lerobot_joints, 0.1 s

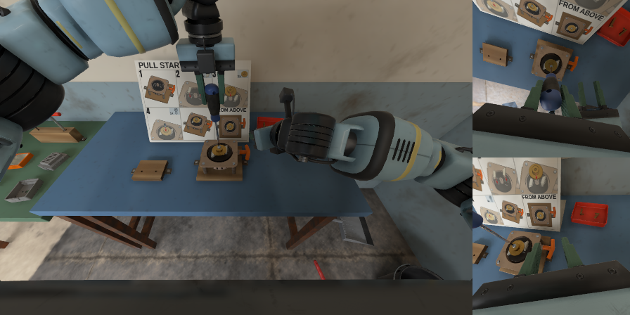R joints 105 37 -78 122 -145 75 65, 563 -72 156, 74 28 -62, 35 -94 0, 40. L joints 133 12 -82 67 99 -105 -120, 575 58 264, 0 0 -100, 5 -100 0, 33. Torso joints 375. Base. Head 0 50. Camera 203 0 473, 64 0 -76, 0 -100 0
{"right_j1.pos": 104.8, "right_j2.pos": 36.8, "right_j3.pos": -77.8, "right_j4.pos": 122.3, "right_j5.pos": -144.5, "right_j6.pos": 75.3, "right_j7.pos": 65.5, "right_grip.pos": 36, "left_j1.pos": 133.2, "left_j2.pos": 12.0, "left_j3.pos": -82.4, "left_j4.pos": 67.4, "left_j5.pos": 98.9, "left_j6.pos": -104.5, "left_j7.pos": -119.7, "left_grip.pos": 30, "t1.pos": 375.1, "forward.pos": 0.0, "left.pos": 0.0, "turn_left.pos": 0.0, "pan.pos": -0.1, "tilt.pos": 49.9}

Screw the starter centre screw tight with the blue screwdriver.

{"right_j1.pos": 104.8, "right_j2.pos": 36.8, "right_j3.pos": -77.8, "right_j4.pos": 122.3, "right_j5.pos": -144.5, "right_j6.pos": 75.3, "right_j7.pos": 65.5, "right_grip.pos": 36, "left_j1.pos": 133.1, "left_j2.pos": 12.5, "left_j3.pos": -82.1, "left_j4.pos": 68.0, "left_j5.pos": 98.8, "left_j6.pos": -104.2, "left_j7.pos": -92.5, "left_grip.pos": 22, "t1.pos": 375.2, "forward.pos": 0.0, "left.pos": 0.1, "turn_left.pos": 0.0, "pan.pos": 0.0, "tilt.pos": 49.8}
